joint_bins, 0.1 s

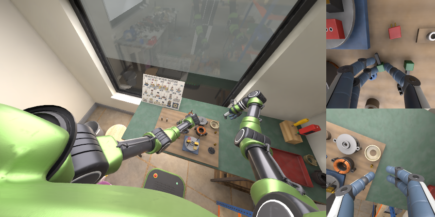R joints 17 46 44 31 -115 54, 668 -349 211, 1 -2 -100, 43 -90 2, 25, tips 0 -21 146, 12 20 147, -12 20 147. L joints -34 31 41 -29 -88 -57, 538 -37 33, -1 -12 -99, 11 99 -12, 14, tips 0 16 147, 12 -20 147, -12 -11 149. Torso joints 816. Base. Camera 104 19 961, 54 17 -82, 29 -96 0

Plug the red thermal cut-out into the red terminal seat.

128 128 128 128 128 128 51 128 128 128 128 128 128 128 128 128 128 128 128 128 128 128 43 128 140 128 128 126 128 128 115 130 128 128 128 128
